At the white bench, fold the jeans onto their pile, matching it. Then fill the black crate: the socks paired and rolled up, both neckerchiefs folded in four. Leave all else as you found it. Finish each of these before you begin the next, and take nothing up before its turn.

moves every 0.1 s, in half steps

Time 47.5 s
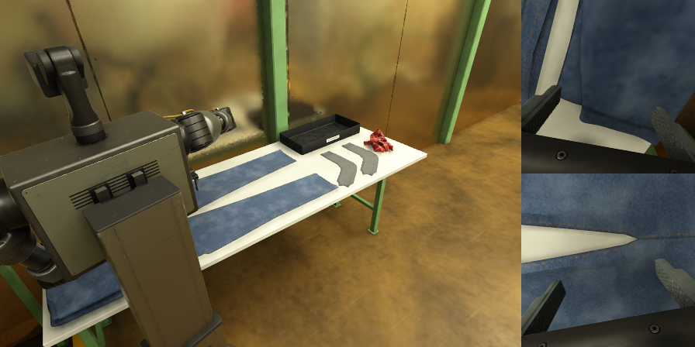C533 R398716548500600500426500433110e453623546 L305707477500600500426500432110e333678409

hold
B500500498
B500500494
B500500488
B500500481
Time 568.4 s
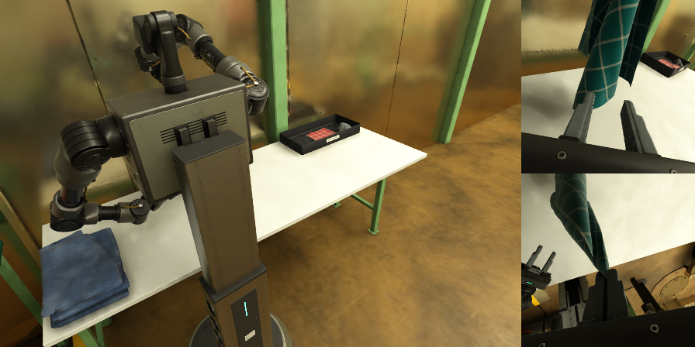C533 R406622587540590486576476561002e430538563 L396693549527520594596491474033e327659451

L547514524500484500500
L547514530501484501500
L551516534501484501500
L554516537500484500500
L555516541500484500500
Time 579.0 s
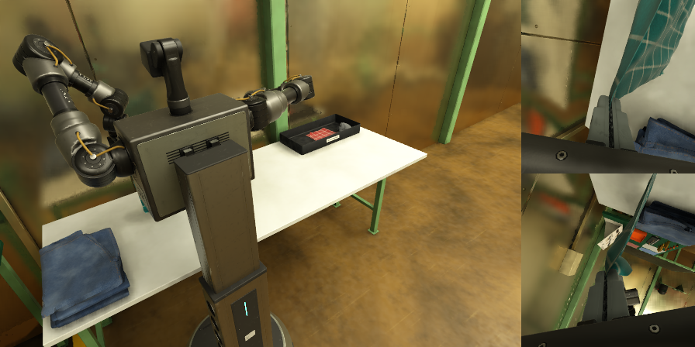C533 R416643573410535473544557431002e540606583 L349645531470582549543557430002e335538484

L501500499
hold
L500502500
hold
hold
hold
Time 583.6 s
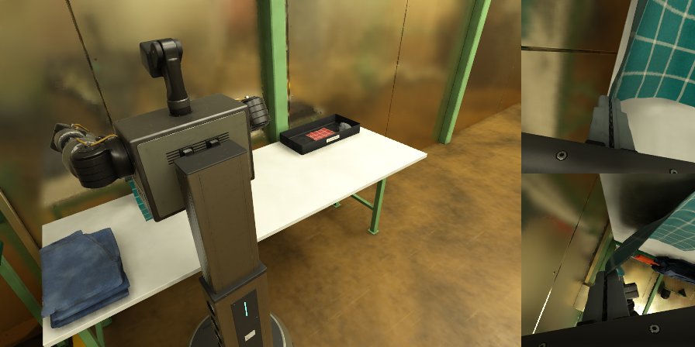C533 R386705623410531469543557430002e471646586 L317707580469582549543558431002e319611500

R511486480499498501500 L513486479499500499500
R525474460496498501500 L524472459
R537462449494498503500 L531462449499500499500
R538458448494496503500 L534460449496500499500
R534456449494496503500e574462514 L531460449
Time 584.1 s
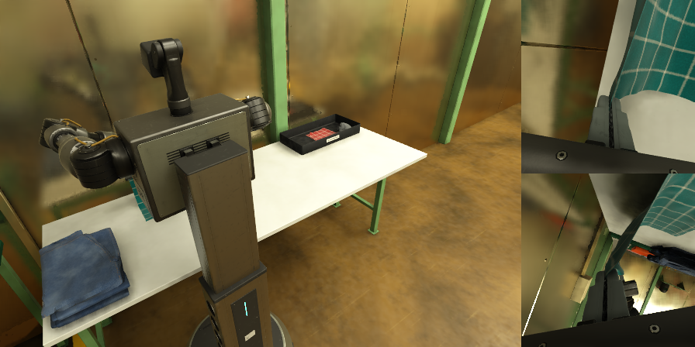C533 R392698613410528467544556429002e489640590 L323699570470583548544556430002e315605497

R532456450494496503500 L530458450
R531454452494496503500 L528458452497500497500
R531452452494496503500 L530454450
R531448452494496503500 L528448452494500497500
R531442452493496501500 L531444452494500497500e500444494
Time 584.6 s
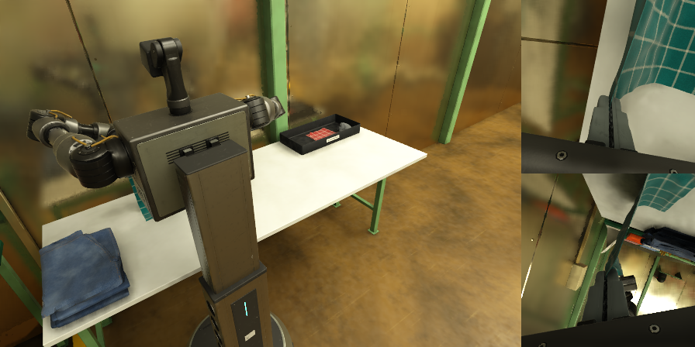C533 R400686601410525463545553428002e506631592 L330687558472585546545553428002e311594492

R530440453492498500500 L530440453493500499500e503442494
R530438453492498500500 L528438455493500499500e503440492
R528436455493496501500 L528438455493500496500e503442489
R530438456493496501500 L527438456493500496500
R528440458493496501500 L527440456494500497500
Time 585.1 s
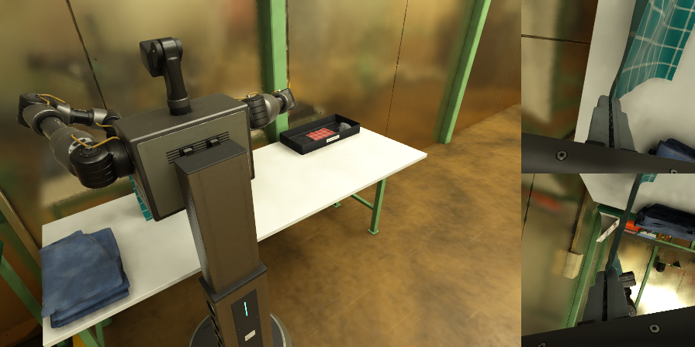C533 R407670589411522460546549426002e520622590 L337672546475587542546549426002e311580490

R527442459492498500500 L525442458494500497500
R525444460492498500500 L525444460493500496500
R524442462493498499500 L524444462493500496500
R523446463493498499500 L524446462493500496500
R523450463493498499500 L523450463494500497500
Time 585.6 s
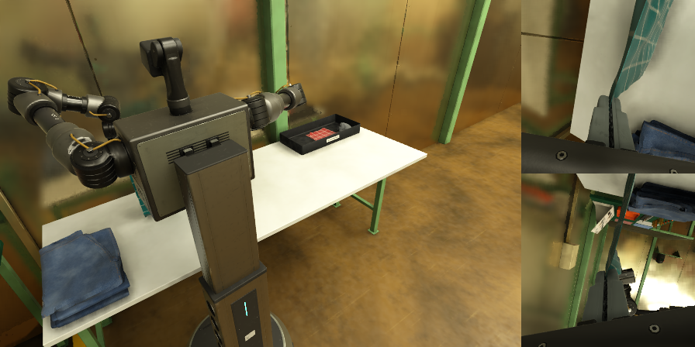C533 R413657581412520457547544423002e531616587 L343659537477590538547544424002e313567486

R523460463493498499500 L523460463493500499500
R521472465493498499500 L523472463492500497500
R523482466493498499500 L523482466493500496500e511470491
R523488466493498499500 L521488467494500497500
R521492465494500497500 L521494465494500497500
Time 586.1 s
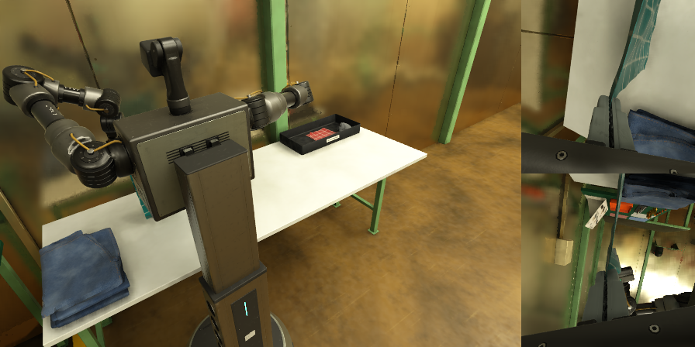C533 R419650571413519455549538422002e538613583 L349652527479592533548539421002e316558483

R521494465494500497500 L523496463493500496500
R523496463494500497500e521490487 L523496463493500496500
R520498466494498497500 L521498467494500497500
R513498479 L513500479497500497500
R506500492 L506500492
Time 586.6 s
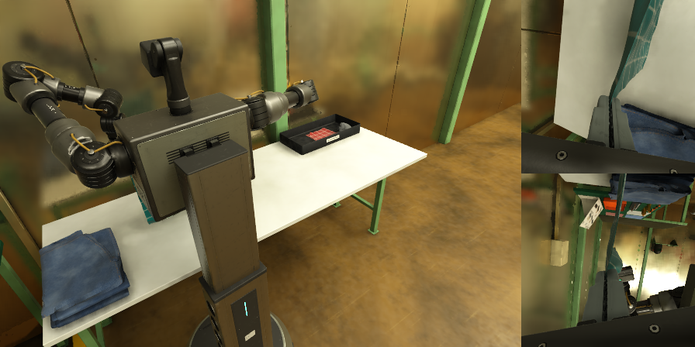C533 R423649563413519454550534420002e543611580 L354651520482594530549535420002e317555483

hold
hold
hold
hold
hold
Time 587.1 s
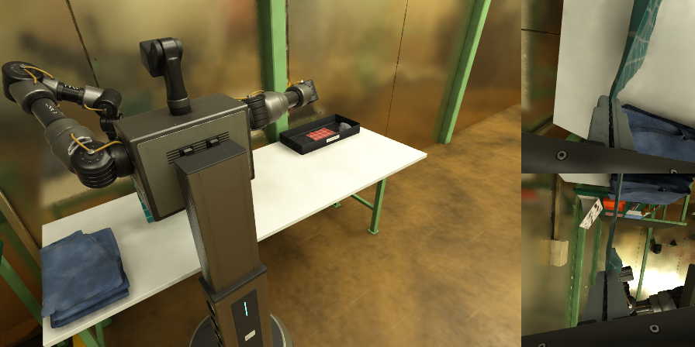C533 R423649563413519454550534420002e543611580 L354651520482594530549535420002e317555483

hold
hold
hold
hold
hold
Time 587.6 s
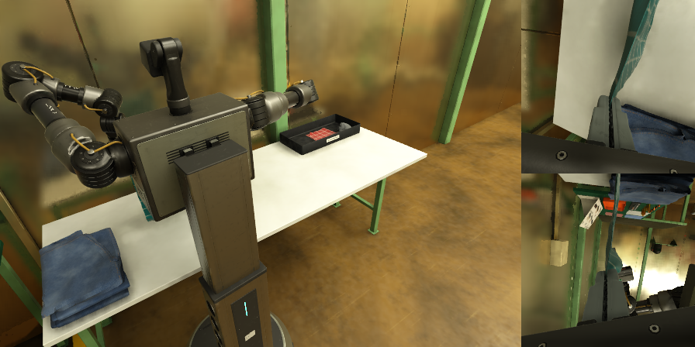C533 R423649563413519454550534420002e543611580 L354651520482594530549535420002e317555483

hold
hold
hold
hold
hold
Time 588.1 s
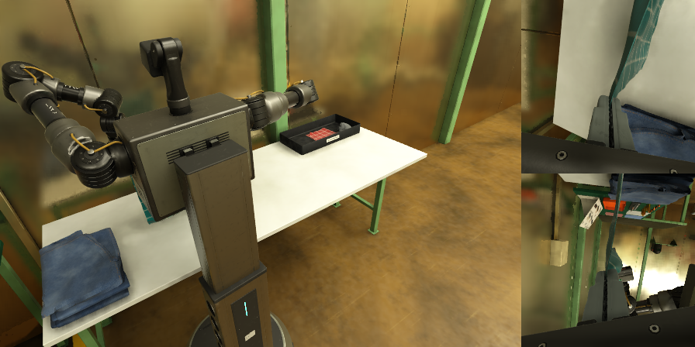C533 R423649563413519454550534420002e543611580 L354651520482594530549535420002e317555483

hold
hold
hold
hold
hold
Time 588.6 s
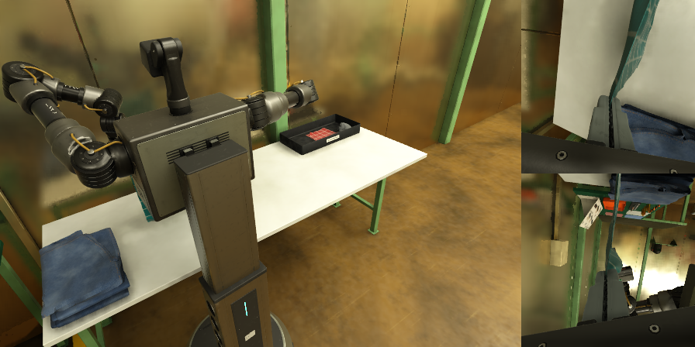C533 R423649563413519454550534420002e543611580 L354651520482594530549535420002e317555483

hold
hold
hold
hold
hold
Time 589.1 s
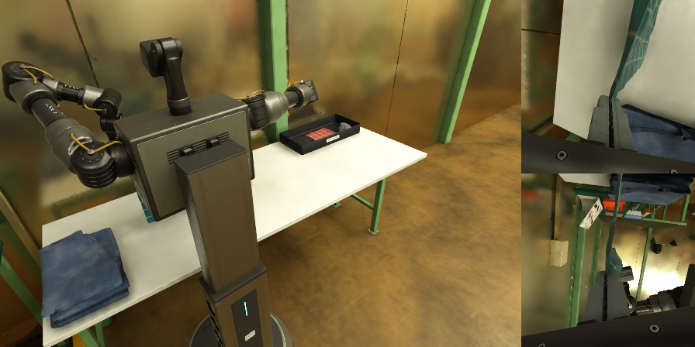C533 R423649563413519454550534420002e543611580 L354651520482594530549535420002e317555483

hold
hold
R497514503 L497514503
R494528508503502500500 L494528508501500501500
R492534514504502501500 L490534513503500503500
R489530517 L489530517503500503500
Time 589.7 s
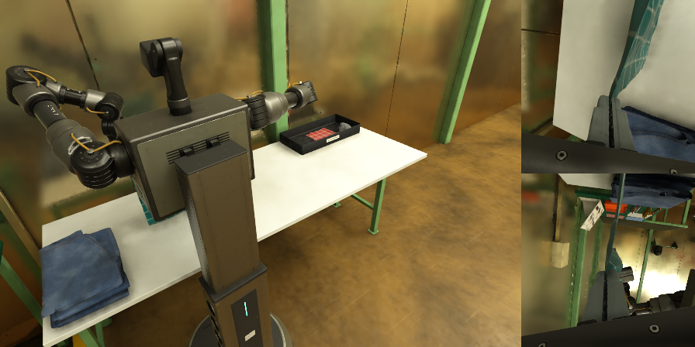C533 R422654565413519455549536421002e541613581 L353655521481593530549536420002e317559485

R487524518503500503500 L487524518504500501500
R486518523504500501500 L486518520506500503500
R483512525504500501500 L483510525506500503500
R479508533506500503500 L479508533504500504500e494514503
R476508538 L475508540506500503500e493512499
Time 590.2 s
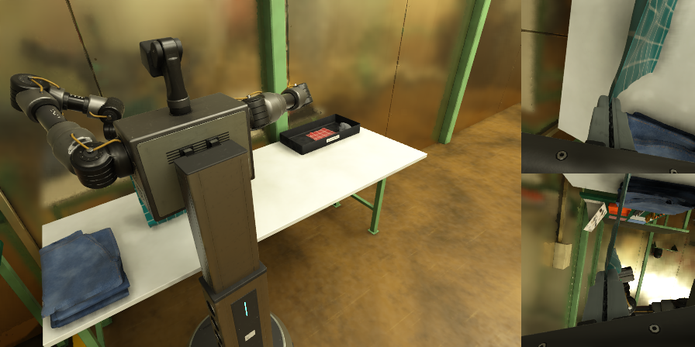C533 R418658571413519455549540422002e536615584 L349660528479592534548540422002e315565487

R473508544504500504500 L473508544506500503500
R472508542504500504500 L473508544504500501500
R473510541506502503500 L473510541504500501500
R475516540506502500500 L473514538506500503500
R476522538506502500500e465506516 L475520537507500504500
